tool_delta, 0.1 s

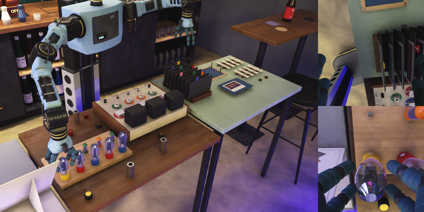R -319 856 885, 0 100 0, 76 0 65, 40, tips 19 -28 131, 19 28 131, -19 28 131, -19 -28 131. L 195 646 1765, 0 100 0, 54 0 -84, 112, tips 19 66 131, 19 -66 131, -19 -66 131, -19 66 131. Base. Camera 952, 4 54 84, 100 -7 0

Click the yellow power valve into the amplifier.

R499500501500500500481t500512500i500488500m500488500r500512500 L500500500 B500500500
